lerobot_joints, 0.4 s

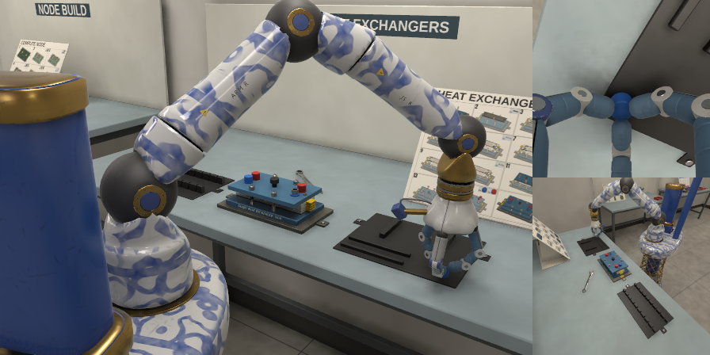R joints 46 44 -27 89 24 52 -59, 286 -470 20, 0 0 -100, 93 -38 0, 15, tips 0 -16 132, 14 8 132, -13 8 132. Torso joints 504. Base. Camera -546 -354 496, 91 24 -35, 25 -97 -1
{"j1.pos": 45.9, "j2.pos": 44.3, "j3.pos": -27.1, "j4.pos": 88.8, "j5.pos": 23.6, "j6.pos": 52.3, "j7.pos": -58.8, "grip.pos": 11, "thumb_x.pos": 0.0, "thumb_y.pos": -15.6, "thumb_z.pos": 132.3, "index_x.pos": 14.2, "index_y.pos": 8.3, "index_z.pos": 132.2, "middle_x.pos": -12.6, "middle_y.pos": 7.5, "middle_z.pos": 132.4, "t1.pos": 503.6, "forward.pos": 0.0, "left.pos": 0.0, "turn_left.pos": 0.0}

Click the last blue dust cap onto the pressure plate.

{"j1.pos": 37.6, "j2.pos": 34.4, "j3.pos": -29.7, "j4.pos": 93.5, "j5.pos": 19.4, "j6.pos": 57.0, "j7.pos": -51.4, "grip.pos": 0, "thumb_x.pos": 0.0, "thumb_y.pos": -9.9, "thumb_z.pos": 129.4, "index_x.pos": 6.7, "index_y.pos": 3.3, "index_z.pos": 127.3, "middle_x.pos": -5.1, "middle_y.pos": 3.2, "middle_z.pos": 127.7, "t1.pos": 503.6, "forward.pos": -0.1, "left.pos": 0.0, "turn_left.pos": 0.0}
